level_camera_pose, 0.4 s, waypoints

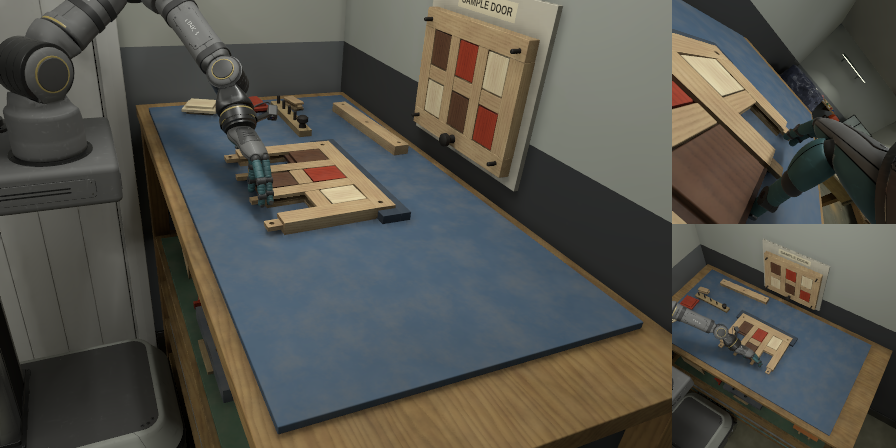R -107 446 878, 9 97 -21, 38 -22 -90, 81, tips 12 -10 104, 18 88 104, 3 88 105. Base. Camera 482, 3 49 87, 100 -6 0
R473611469509597479538478410081t500500500i500500500m500500500 B500500500

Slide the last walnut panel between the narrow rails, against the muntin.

R472602471509597479538478410063t500511501i500488501m500487500
